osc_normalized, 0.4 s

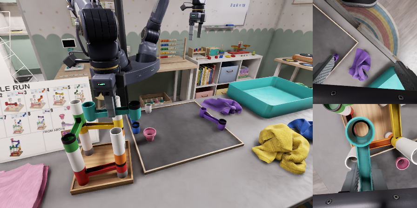R 468 -584 1047, 0 0 -100, -60 80 0, 20. L 431 99 1178, 0 0 -100, 0 100 0, 110. Base. Camera 794 -842 1298, -48 72 -50, 83 56 1

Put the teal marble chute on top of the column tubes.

[-0.101, -0.359, -0.040, 0.001, 0.004, 0.243, 0.72, 0.001, -0.002, 0.000, 0.000, 0.000, 0.000, -1.00, 0.000, 0.000, 0.000]
